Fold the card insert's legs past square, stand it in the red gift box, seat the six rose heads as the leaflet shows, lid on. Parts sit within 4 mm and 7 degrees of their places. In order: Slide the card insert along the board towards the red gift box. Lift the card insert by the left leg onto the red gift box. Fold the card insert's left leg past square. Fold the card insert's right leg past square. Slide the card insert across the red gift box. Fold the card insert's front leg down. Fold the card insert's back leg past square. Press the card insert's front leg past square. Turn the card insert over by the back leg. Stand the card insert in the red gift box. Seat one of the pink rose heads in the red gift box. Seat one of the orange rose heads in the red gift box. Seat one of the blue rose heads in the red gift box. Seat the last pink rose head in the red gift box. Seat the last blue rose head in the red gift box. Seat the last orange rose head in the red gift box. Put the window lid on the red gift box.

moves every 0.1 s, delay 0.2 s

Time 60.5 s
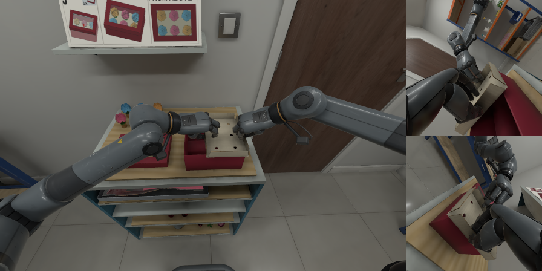C545 R536594348493590542400495494000t516539622i524550624m506551623r487542557e622548269 L506591345537582543410544494026t515480623i525437624m506437624r487458560e397587275 E498545

L509506501499501505500t503491500m500499500r500501504
R498500499 L507509500499500507500t503488499
L505511500499500508500t503487499
L504510500t504487499
L504508500499500502500t505487499
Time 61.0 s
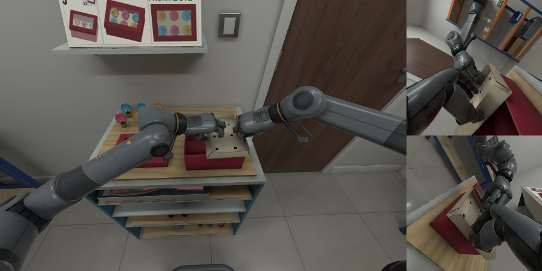C545 R536594349493590542400495494000t516539622i524550624m506551623r487542557e622548269 L510593345534584543409540494036t516485624i525432625m506432625r487460566e400588278 E498545

Lt505487499
Lt506486499
hold
Rt508535481m500483489r500501499 Lt506485498
Lt507485498
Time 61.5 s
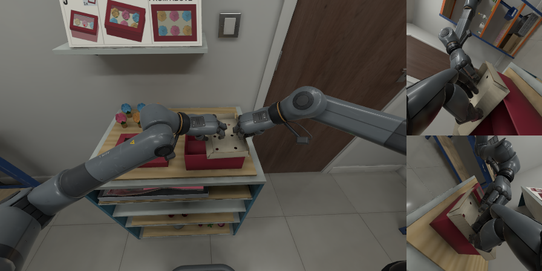C544 R537594349493590542400495494000t516539622i524550624m506552623r487542557e622547269 L510594345529586543406535494033t515481624i525432625m506432624r487460567e401587280 E498545

Lt507484498
L501503500500501497500t507484497
L495496500500501493500t507483497
L493490499500501491500t507484497
L500492499500501491500
